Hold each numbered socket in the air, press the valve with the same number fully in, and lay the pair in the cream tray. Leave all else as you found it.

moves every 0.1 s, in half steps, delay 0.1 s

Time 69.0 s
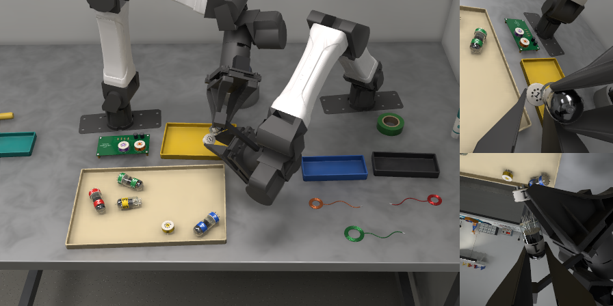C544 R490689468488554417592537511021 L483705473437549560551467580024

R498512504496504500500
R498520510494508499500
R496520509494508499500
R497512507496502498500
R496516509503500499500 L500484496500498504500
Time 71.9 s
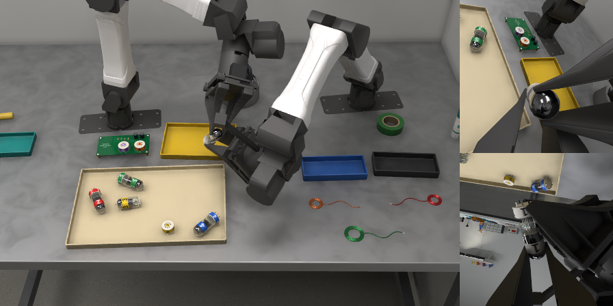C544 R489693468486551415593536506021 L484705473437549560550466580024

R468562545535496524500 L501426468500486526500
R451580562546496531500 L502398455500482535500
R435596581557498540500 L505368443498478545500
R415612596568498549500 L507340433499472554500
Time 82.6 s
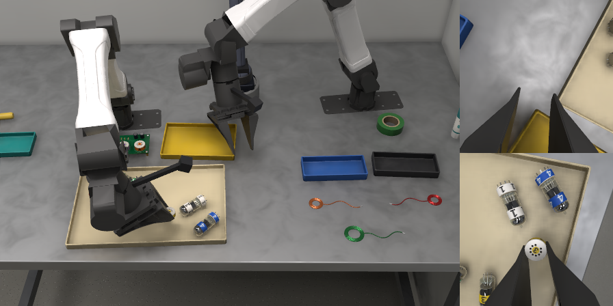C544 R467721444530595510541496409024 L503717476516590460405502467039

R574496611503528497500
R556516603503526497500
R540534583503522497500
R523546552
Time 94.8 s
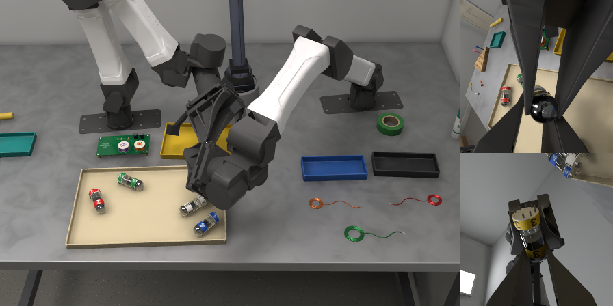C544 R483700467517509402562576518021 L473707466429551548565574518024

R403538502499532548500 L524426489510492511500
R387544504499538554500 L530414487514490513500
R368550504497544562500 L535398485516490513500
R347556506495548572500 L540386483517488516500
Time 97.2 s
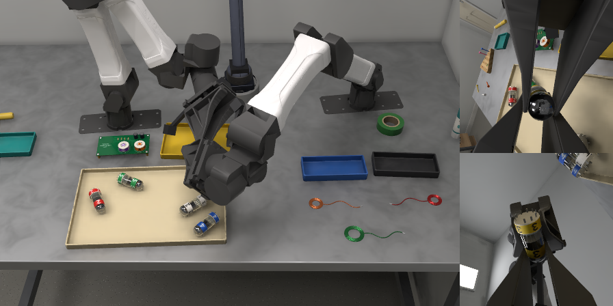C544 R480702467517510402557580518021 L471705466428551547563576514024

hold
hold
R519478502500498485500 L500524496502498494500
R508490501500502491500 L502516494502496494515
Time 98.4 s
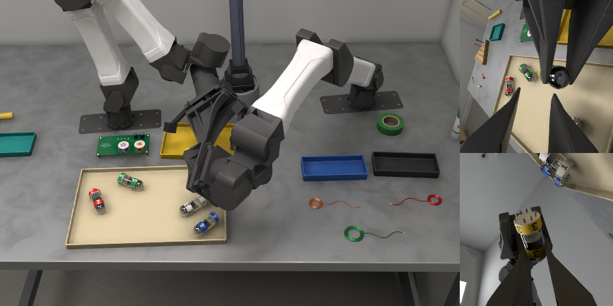C544 R481705469522522405551581530021 L478706459431560540569571513039

R496556489555486528500 L617492507464486463500
R495546491558492523500 L617496518461488464500
R496534494559496519500 L616508524464490463500
R494530498560498517500 L620516530465492459500
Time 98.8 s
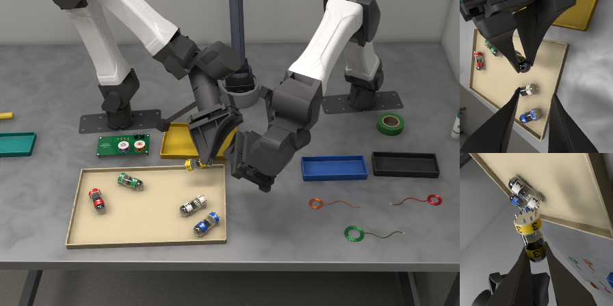C544 R481715467522560423532570564021 L501704461446583515584554504039

R496524498563500516500 L619518532468490458500
R497520501563502516500 L616510535468486458500
R499514502562502514500 L608502533470482459500
R497512503560500513500 L596500531475480463500
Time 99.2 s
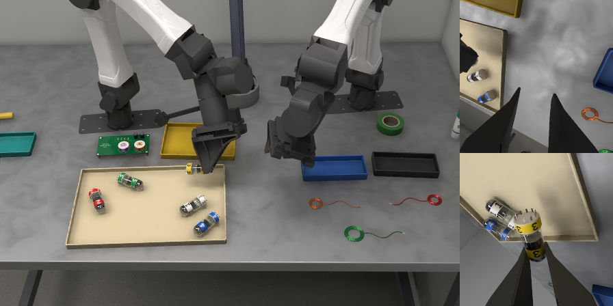C544 R482719467516588455525540588021 L522708467472595491596529503039

R496524500554500512500 L574500525481482472500
R496540498546500509500 L553498523489486480500
R496550500528502506500 L530496515494492489500
R495546502513502506500
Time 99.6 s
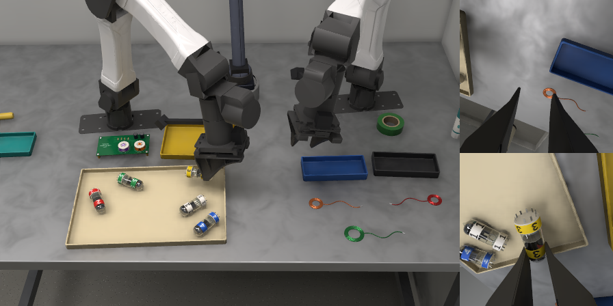C544 R482726467512598483524514596021 L533708470487597479598516510039

R494532504
R494522504
hold
R494510504 L500492500
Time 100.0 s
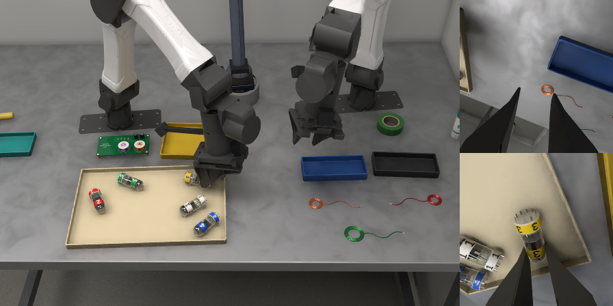C544 R482730467511598483524514596021 L534708471487597480598515510039

hold
hold
R494510504501500503518
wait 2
R495510507504500502500
R495494507
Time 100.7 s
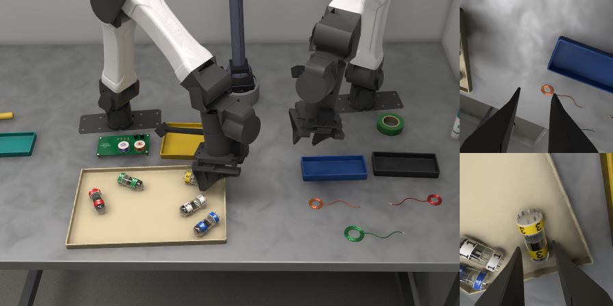C544 R482730466510598483524515596039 L534708471487597480598515510039

R497464507
R477442499502508501500
R443436480498524495500
R412448471497536492500
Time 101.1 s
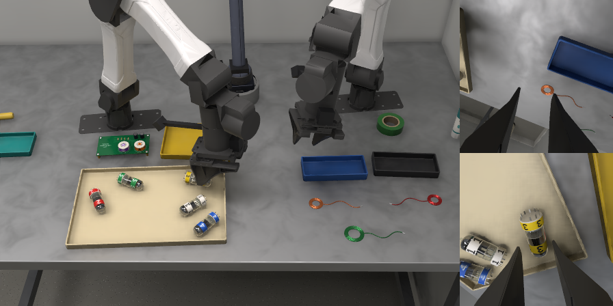C544 R478723466508598484527514595039 L534708471487597480598515510039

R395464470494542493500
R390476477495544496500
R386478481495544496500
R388478482495544496500
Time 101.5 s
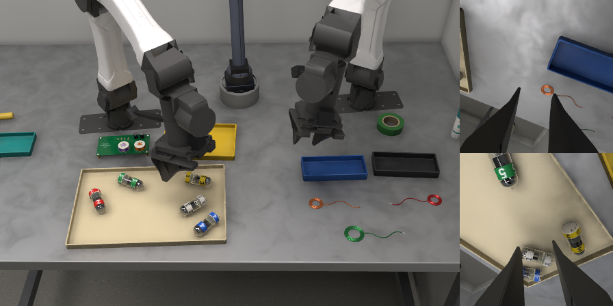C544 R458716460507597478553516583039 L534708471487597480598515510039

R388480486493546495500
R387482488495546496500
R381482488494546498500
R387480490494544498500
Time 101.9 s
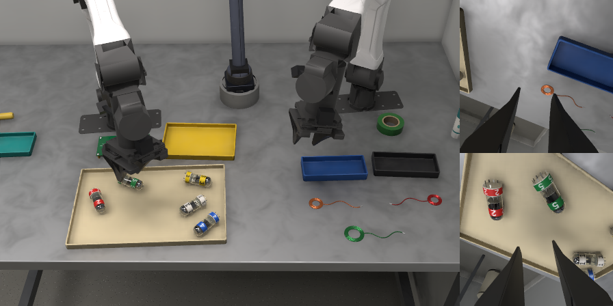C544 R435712456501596472577517562039 L534708471487597480598515510039

R396478494493540497500
R415478496493532497500
R435482498496524500500
R459486500497516501500
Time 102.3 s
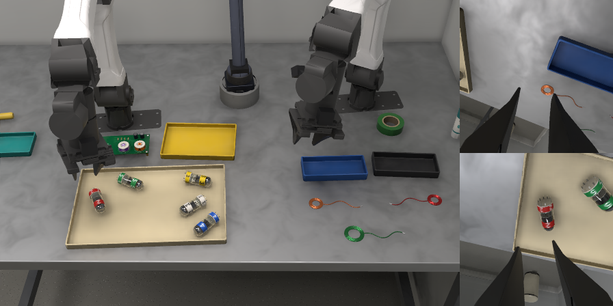C544 R416709454495595469590518540039 L534708471487597480598515510039

R480492500498508499500
R496498500
hold
hold
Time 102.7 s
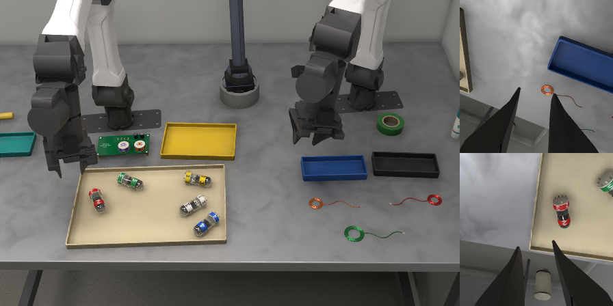C544 R412708454493595468592519535039 L534708471487597480598515510039

R532504503500488500500
R567510507498474499500
R595514513499462497500
R606516517499456497500
R614516519496452498500
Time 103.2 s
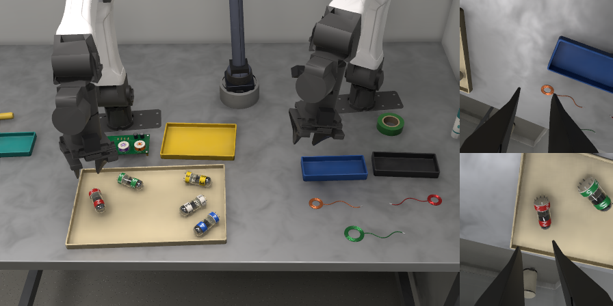C544 R426710456500594467584518552039 L534708471487597480598515510039

R612518524496452498500
R614518528499452497500
R615522530499452497500
R616524528499452497500
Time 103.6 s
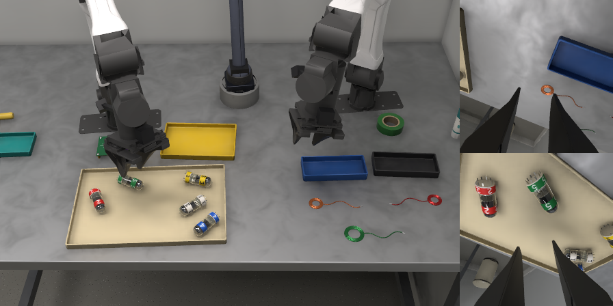C544 R449713461513594468563518576039 L534708471487597480598515510039

R613526527500452500500
R604524526500456500500
R596520526501460498500
R575512524501470498500
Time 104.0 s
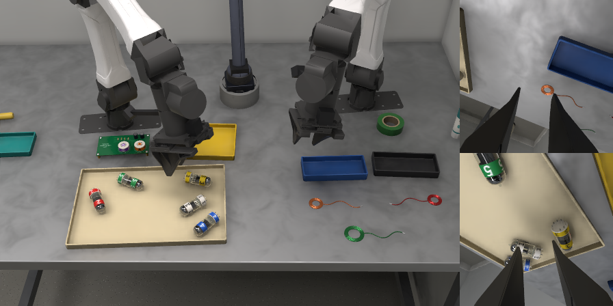C544 R471718466523593473537518591039 L534708471487597480598515510039

R553506519500478500500
R528502510
R512502503500494500500
hold
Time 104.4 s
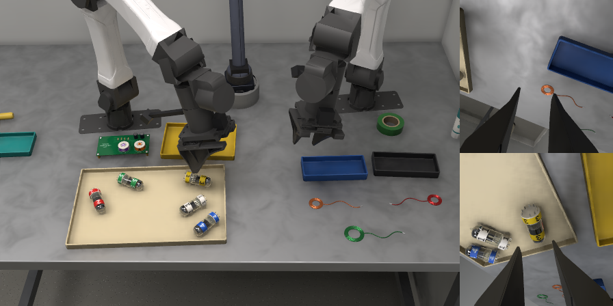C544 R479719469527593476525517595039 L534708471487597480598515510039

hold
R509514495499500502500
R513528490
R516540489501500503500
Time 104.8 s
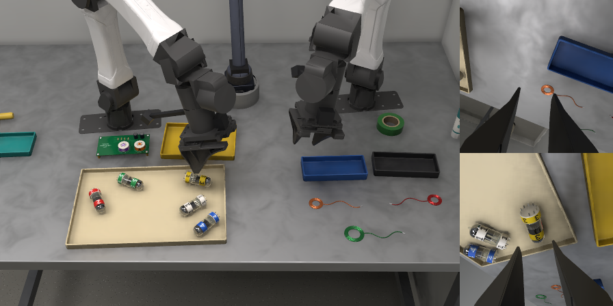C544 R480721468526593476524518595039 L534708471487597480598515510039

R515544491501500503500
R513540495
R507532499
hold
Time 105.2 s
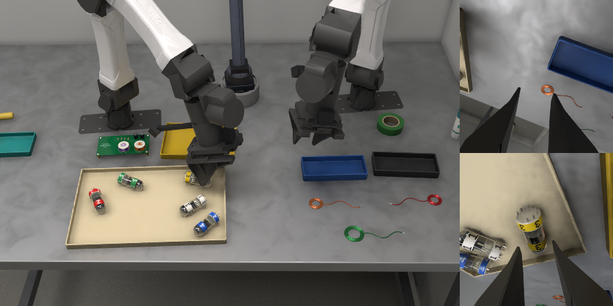C544 R483728467526594476524518595039 L534708471487597480598515510039

hold
R500504500
hold
R498504499499500502461
hold
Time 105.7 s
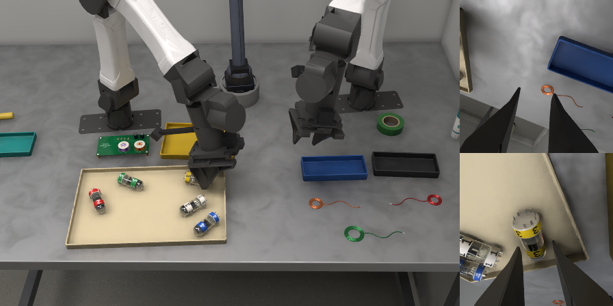C544 R483729467526594476524518595039 L534708471487597480598515510039

hold
hold
R499496502 L496494498496498500500
R499466502502502501500 L475496493486488503500
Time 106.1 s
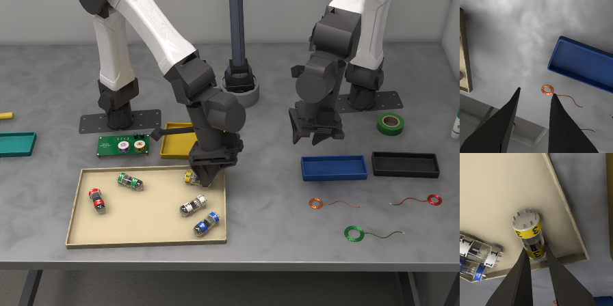C544 R483729467526594476524518595021 L534708471488597480598515510039

R498434499504510495500 L449498487471476507500
R502432490510532476500 L427500483461466516500
R502452479518558458500 L417500481455460524500
R500474474527572448500 L412496482455458533500
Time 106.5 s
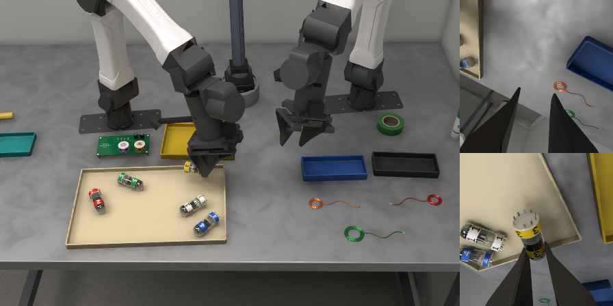C544 R483720466531593478538509592021 L523708468486590458594526523039

R504482471530574445500 L411494483458458543500
R504484471531572444500 L412492486461460551500
R502482470533570444500 L413492489463464556500
R499482471535566443500 L416492492469466561500
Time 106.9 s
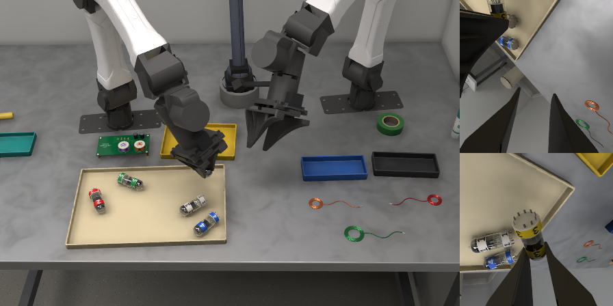C544 R483716460551582475575471560021 L505707464478568430572560535039

R496482468537564440500 L418494497473468567500
R495482465538562438500 L423498502478472571500
R494482465538558438500 L429500502482476571500
R491480470537550440500 L443502495488480562500
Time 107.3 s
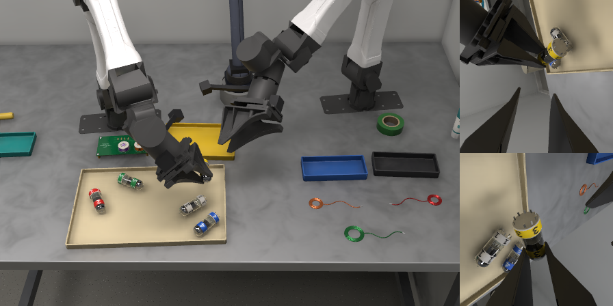C544 R483714454569565468571431513021 L489705464468541414529590533039

R489482476535542445500 L459502489493486551500
R490486483527530457500 L477506488495492531500
R490490489520520469500 L490506489
R493494495512510481500 L497504492
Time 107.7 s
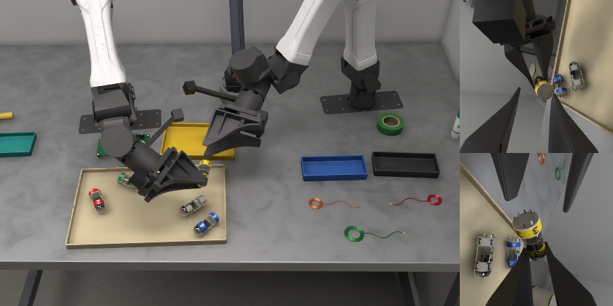C544 R481710449578548460544412481021 L482705461466527410497596529039

L496502498499500502500
L498500499499500502500
hold
L499502497499500497500
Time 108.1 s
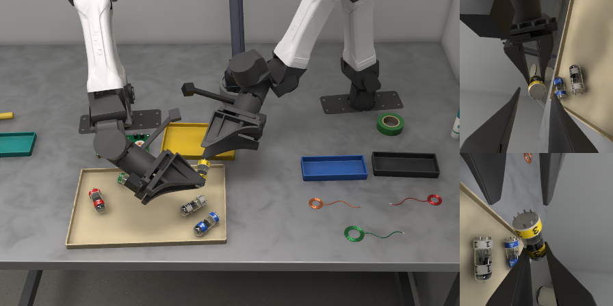C544 R480710448579545459539411477021 L482706461466526410497596529039

L500502496495504487500
L498504490491508474500
L497508477490510463500
L497508466488510462500
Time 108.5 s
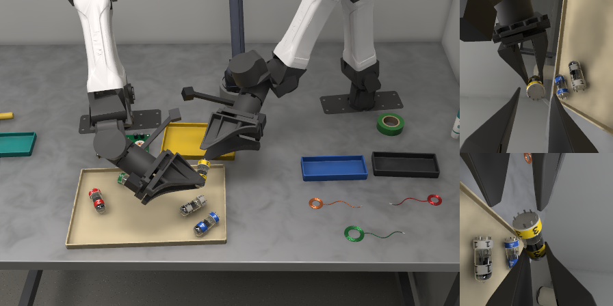C544 R480710448579545459539411477021 L481707459466528410513596524039

L497506466492508473500
L498510475497504486500
L497508486
hold
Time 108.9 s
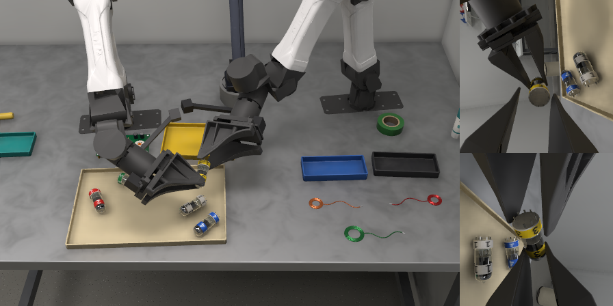C544 R480710448579545459539411477021 L481708454467529410526594520039

hold
hold
L499502497500500500461
hold
hold
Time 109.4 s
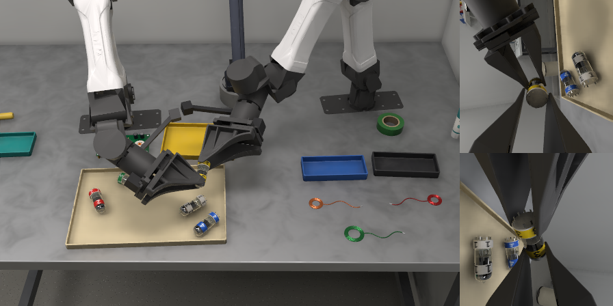C544 R480710448579545459539411477021 L481709454467529410526594521024

hold
R506498516502494494500 L506498492498498499500
R517494540504484486500 L517496481498490499500
R524492565511474479500 L530496467496484498500
R533490590522464475500 L543496451494476498500
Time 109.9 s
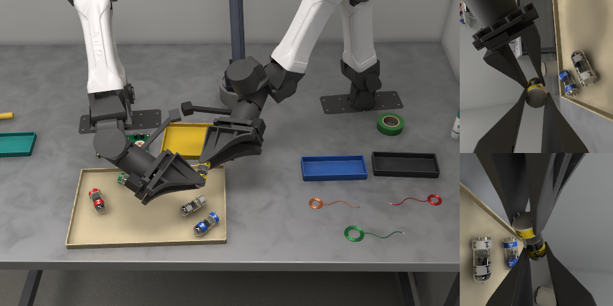C544 R481709449581542459537409480021 L481709454468529410528594520024

R538488619532454472500 L556494435494468499500
R543484647540442467500 L571492422492460499500
R545480672549434462500 L587490409492452499500
R547474694558426457500 L602488396490446498500
R544472704561422455500 L609488390488442497500
R544472704 L609488390
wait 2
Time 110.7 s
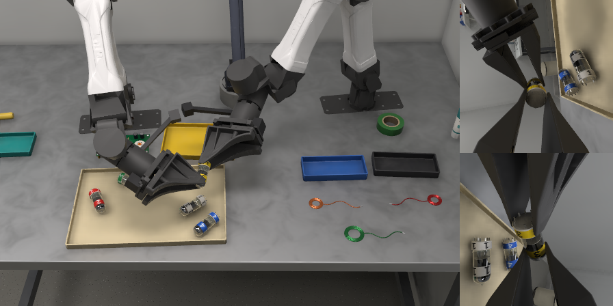C544 R482709450582541460536409480021 L482710453468530410529594521024

R541480677553430464500 L591486406489450500500
R538486649544440469500 L575486423491458500500
R531490620534452476500 L558488436493466501500
R524494591526464481500 L540490452495474502500
R516498564517474486500 L525490467497482503500
R507496534508486491500 L509490480498490504500
R498494506502498496500 L494490498499500506500
R488490482493508501500 L484492513501506507500
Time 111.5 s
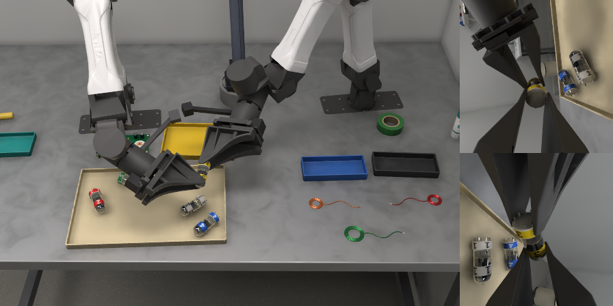C544 R480710448581542458537409480021 L481709454467530410528594520024

R489490480493508501500 L483492514501506507500
R491490481493508501500
L485494509
hold
R492490479493508501500 L484494513502506505500
R486490466489512504500 L479494519501510507500
R479490452484518506500 L475494528503514508500
R474488443482522507500 L470492535503516508500
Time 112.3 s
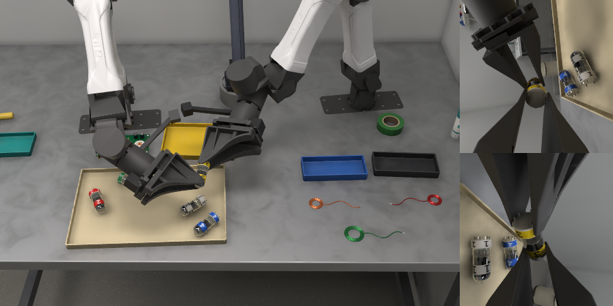C544 R479710447579542456537409480021 L480709455465529411528594520024

R471486435482524507500 L467492540503518508500
R470486433481526509500 L465492540
hold
L465492540
hold
R472486438482524507500 L469492537
R484490461488514503500 L480492522504510506500
R496494485494504499500 L493492506502502505500
R502496496497498497500 L498492499500500504500
R503498503500496496500 L502490496500498504515
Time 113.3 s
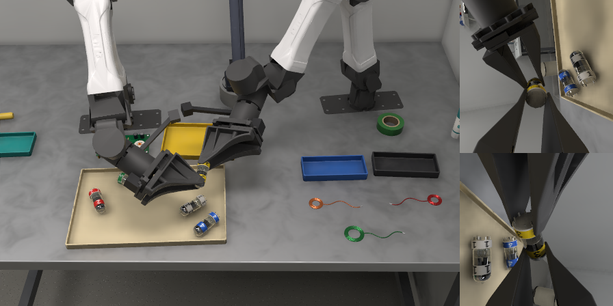C544 R480710448580542458537409480021 L481709454466529411529594520024

R503496503 L502490496
R502496501
hold
R497500497499500502500 L502490501
R486508481497502516500 L520486515505500498500
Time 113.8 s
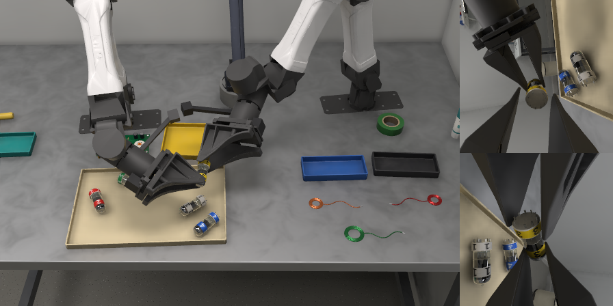C544 R480710449581541459536409480021 L481709454467530410528594521039

R476516466494502534500 L543484527514500488500
R464520463492500553500 L571490518525498478500
R456522475493494567500 L583500503537498470500
R448524484494488574500 L598508495547496468500
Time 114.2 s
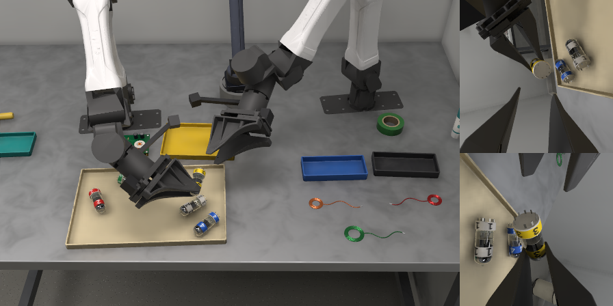C544 R475713443568559457559421483021 L490707457470542414537588531039

R448522490498480575500 L601506498551494472500
R446520494501476574500 L599502503553492479500
R445520496503470573500 L597498507554490486500
R451532498505470565500 L595498506555488493500
